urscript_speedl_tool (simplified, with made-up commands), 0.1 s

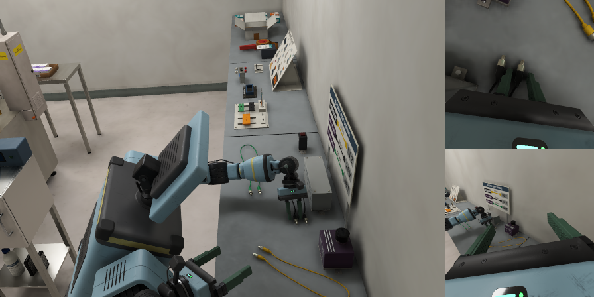R -46 731 597, 79 7 61, 60 -29 -75, 110. L 194 1148 1144, 5 83 -55, -100 0 -8, 31. Base. Camera 1163, -5 57 82, 100 9 0

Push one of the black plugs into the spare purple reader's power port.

right: speedl(in_tool([0.000, 0.000, 0.000, 0.00, 0.00, 0.00]), a=5)
right: rq_move(0)
left: speedl(in_tool([-0.006, 0.000, 0.008, 0.00, 0.00, 0.00]), a=5)
left: rq_move(183)
set_base([0.000, 0.000, 0.00])
